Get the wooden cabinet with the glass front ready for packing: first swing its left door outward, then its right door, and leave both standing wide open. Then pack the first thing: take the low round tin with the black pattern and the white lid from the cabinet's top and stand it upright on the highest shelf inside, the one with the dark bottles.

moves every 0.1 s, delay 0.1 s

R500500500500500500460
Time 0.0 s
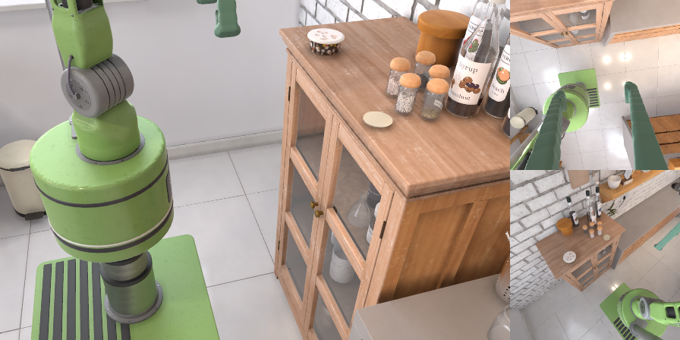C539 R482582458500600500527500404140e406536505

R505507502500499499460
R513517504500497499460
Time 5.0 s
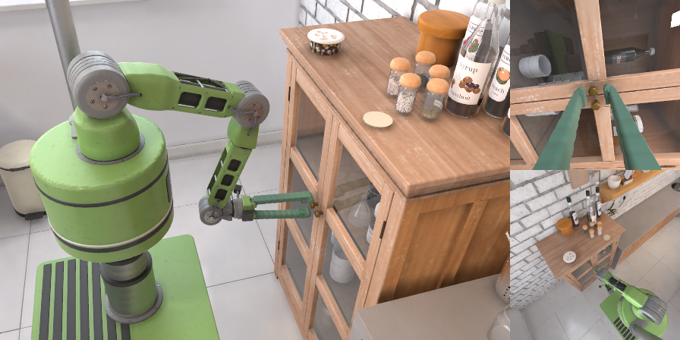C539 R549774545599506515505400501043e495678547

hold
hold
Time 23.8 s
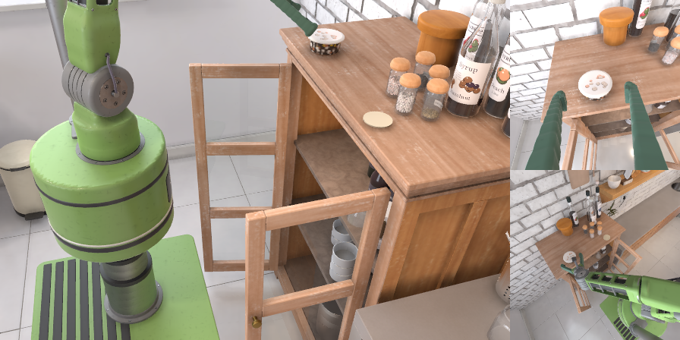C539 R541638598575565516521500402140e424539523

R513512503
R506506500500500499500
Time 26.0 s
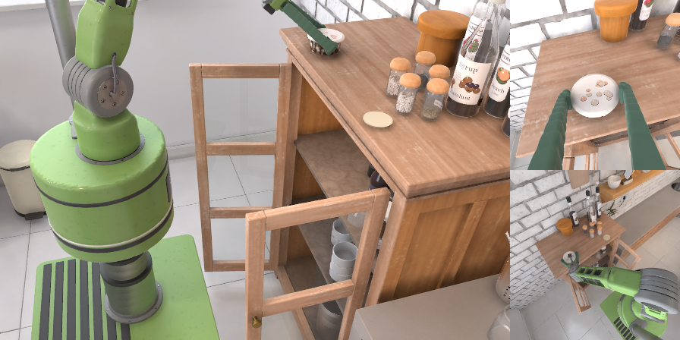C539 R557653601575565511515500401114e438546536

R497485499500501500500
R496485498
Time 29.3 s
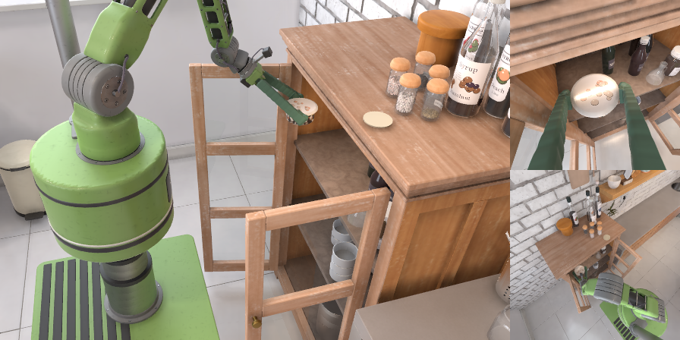C539 R545717594576564502503500400114e461576567

R530542504
R530542503
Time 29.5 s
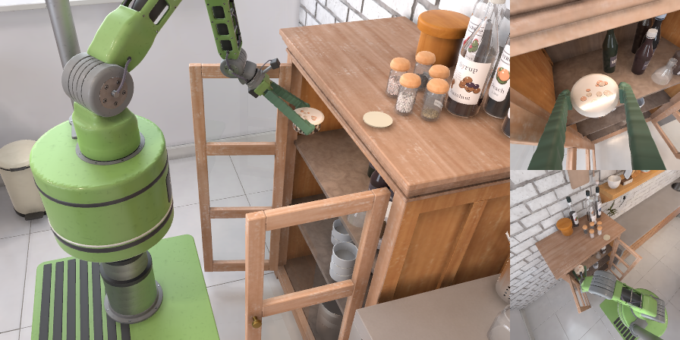C539 R552727595576565502504499400114e467585569

R528540503
R526537503501498500500
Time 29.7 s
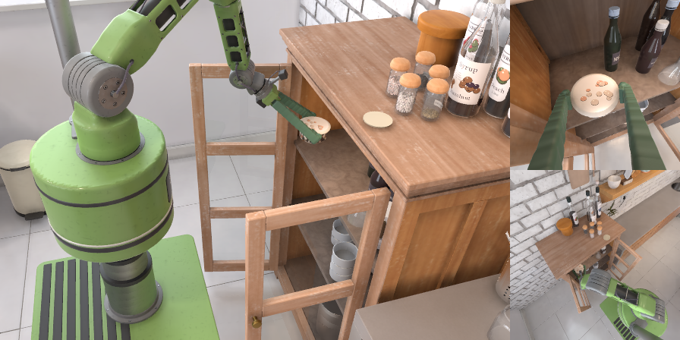C539 R556734595576565502504499400114e470590570

R524533502
R522530502
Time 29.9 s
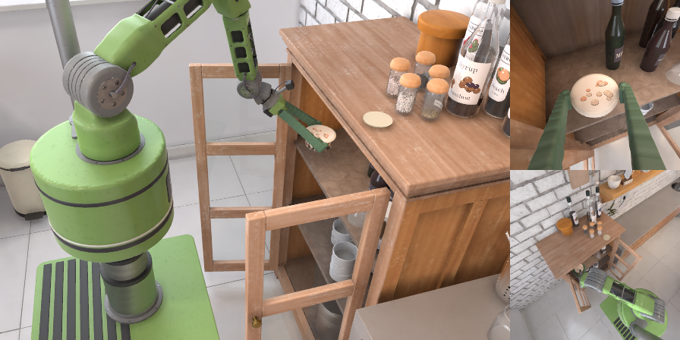C539 R563744596576565503504500400114e478602571

R519525503500498499500
R515521504
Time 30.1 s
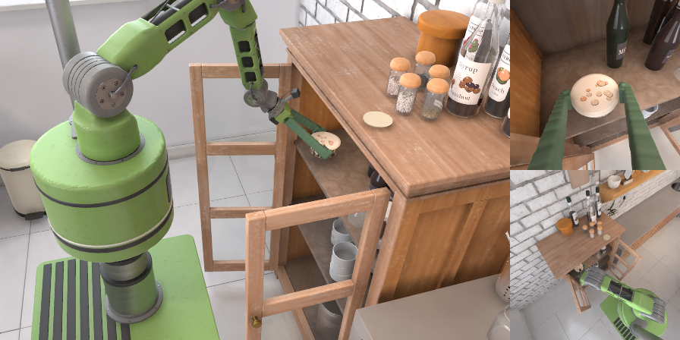C539 R568751596576565504505500400114e481608571

R511516503
R509513503500499500500
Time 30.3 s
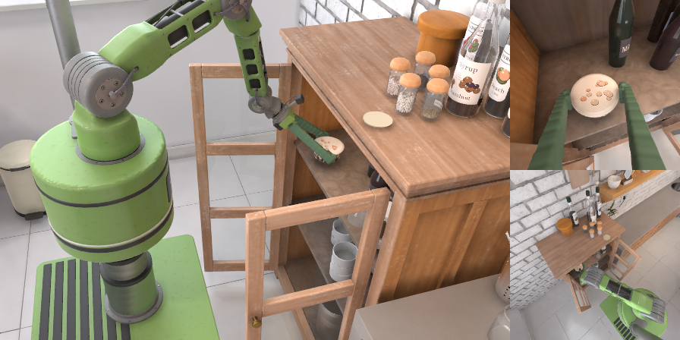C539 R571755597577564505506500400114e483613571

R505509502
R501506500
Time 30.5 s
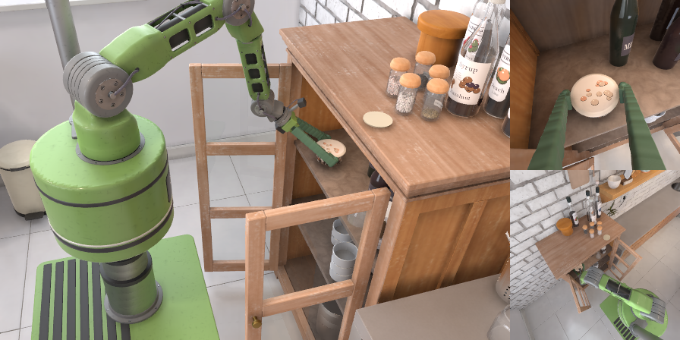C539 R572758598576564505507500400114e483614571

R500502500
hold
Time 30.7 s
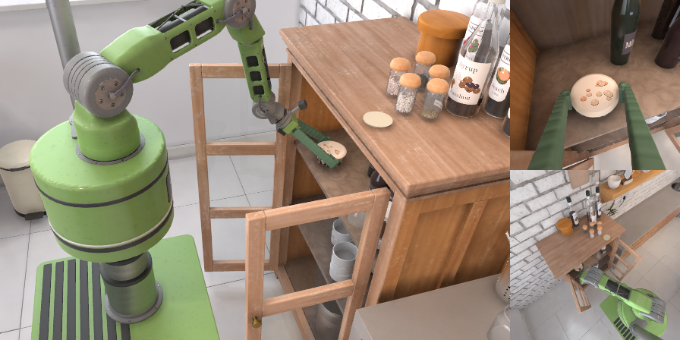C539 R573759598577564505507500400114e484616571

hold
R500501500500499500522
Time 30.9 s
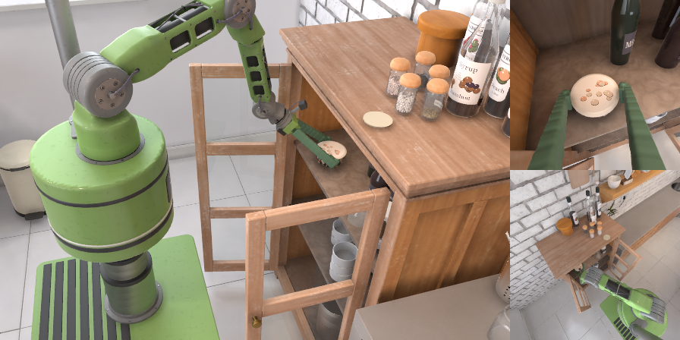C539 R573759598576564505507500400114e484616571

hold
hold
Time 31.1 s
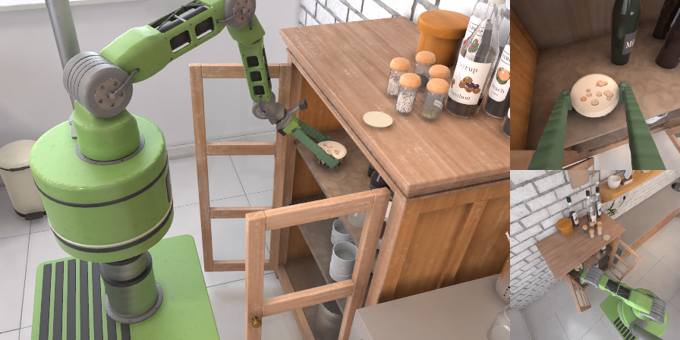C539 R573759598576564506508500400114e484615571

hold
hold
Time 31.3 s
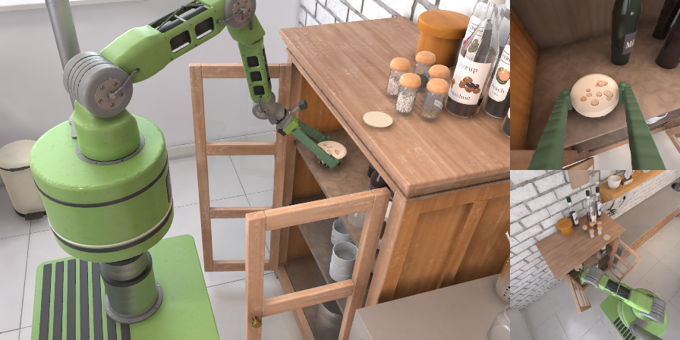C539 R573759598576565506508500400117e484616571

hold
hold
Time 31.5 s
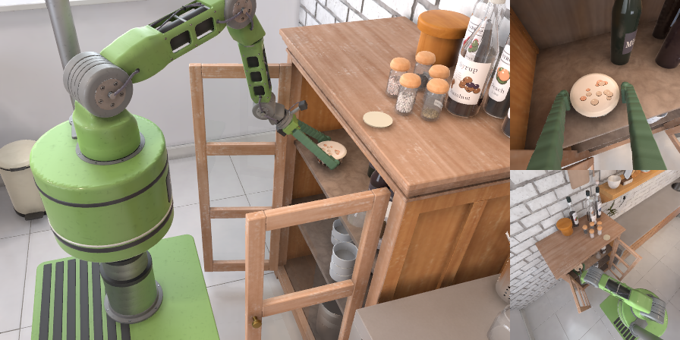C539 R573759598576565506508500400129e484616571

hold
R497497500
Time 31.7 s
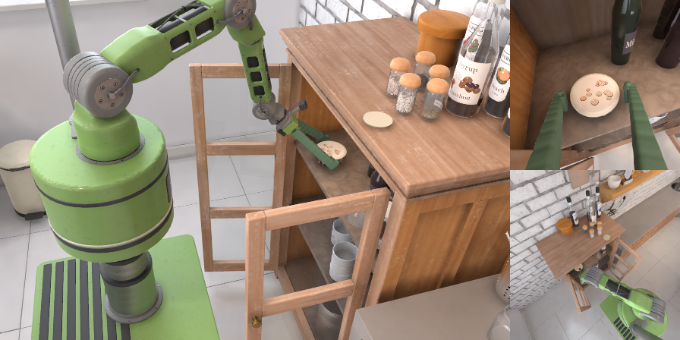C539 R573759598576564506508500400136e484616571

R492493500
R484486499
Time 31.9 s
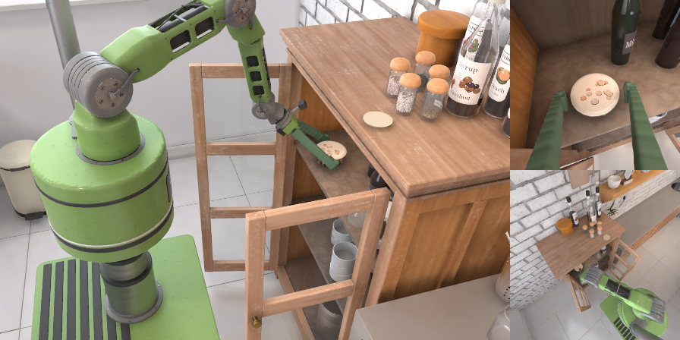C539 R571758598576564506508500400136e483614571

R475478497
R467472496
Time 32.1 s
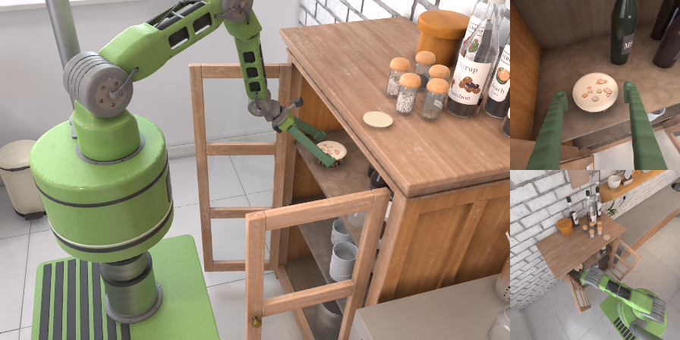C539 R566753597576564506508500400136e480608572

R461468496500501500500
R459466496
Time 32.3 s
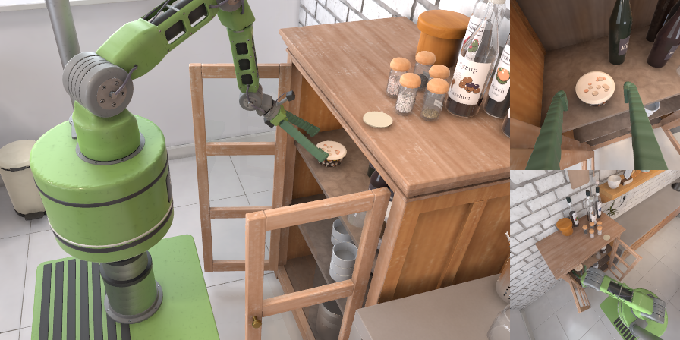C539 R557746597576564506508500400136e475600573

R459465496
R464470496
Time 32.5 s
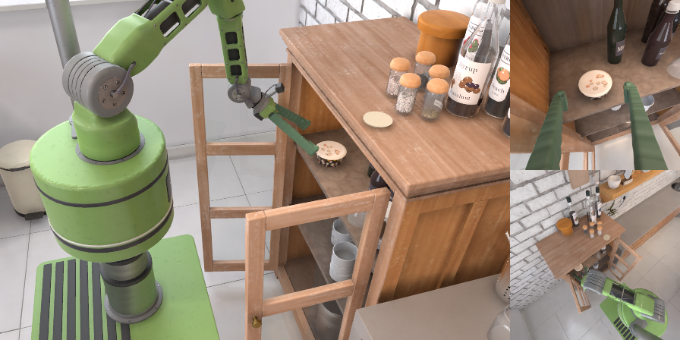C539 R551740596576564506508500400136e472596573

R474478496499500500500
R485487497
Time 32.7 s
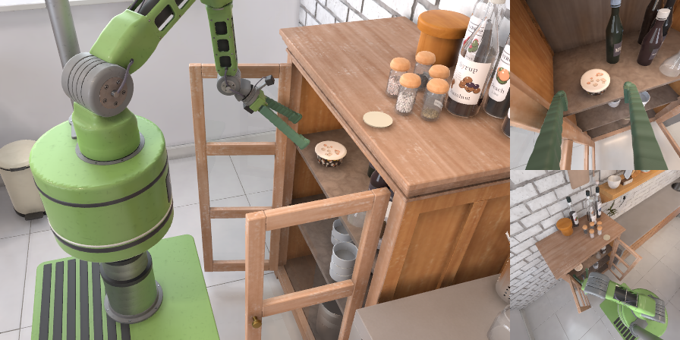C539 R542733595576564507508500400136e464586573

R494495499
hold
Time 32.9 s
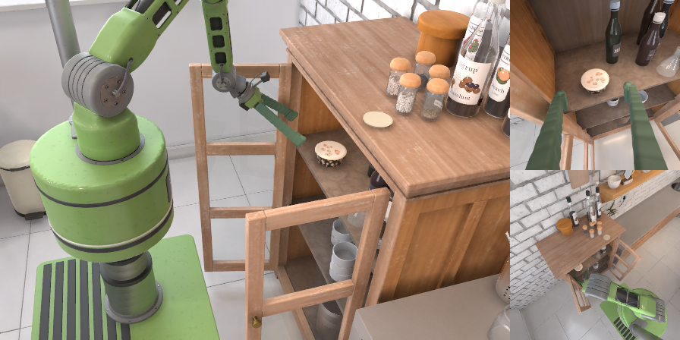C539 R540732595576564506509500400136e463585573

hold
hold
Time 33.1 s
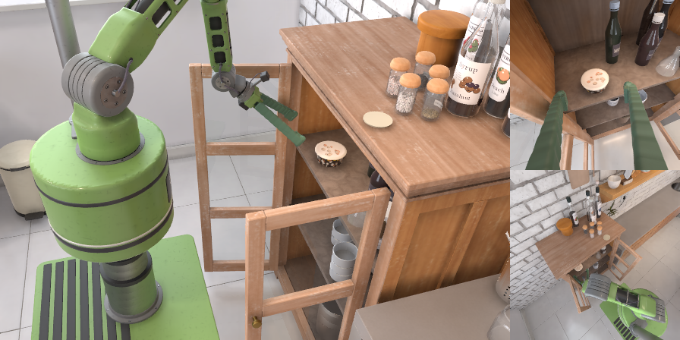C539 R540732595576564506508500400136e463585573

hold
R500500500
